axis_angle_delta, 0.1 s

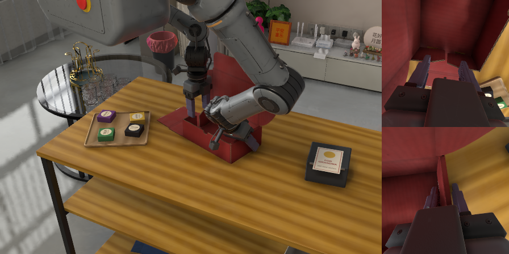R 401 -134 28, 54 -19 -82, -4 -98 20, 29. L 395 92 81, 0 0 -100, -100 5 0, 61. Base. Camera -628 -902 933, 59 60 -54, 69 -72 -4

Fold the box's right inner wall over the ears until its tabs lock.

right position: 0.0 -0.3 -0.7; rotation: -0.32 -0.93 -0.19 2.2; gripper: 2.9
left position: -0.2 0.1 -1.1; rotation: -0.16 0.96 0.23 0.4; gripper: 6.2
